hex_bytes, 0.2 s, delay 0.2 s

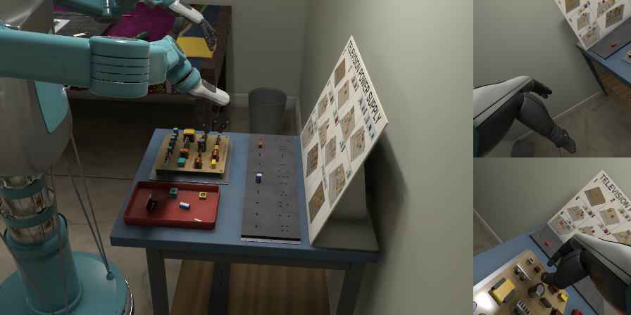R -44 572 974, 0 100 0, 99 0 11, 7, tips 15 31 124, 16 62 125, 6 43 74. L -122 485 1293, 0 100 0, -99 0 -11, 96, tips 15 12 123, 21 -106 124, 4 -106 125. Base. Camera 654, 1 56 83, 100 -2 0

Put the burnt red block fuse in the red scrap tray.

80C809820807804841FFF8048377F08077D37F48017FB7EF800800800800800800000800800800800800800800800800800800800
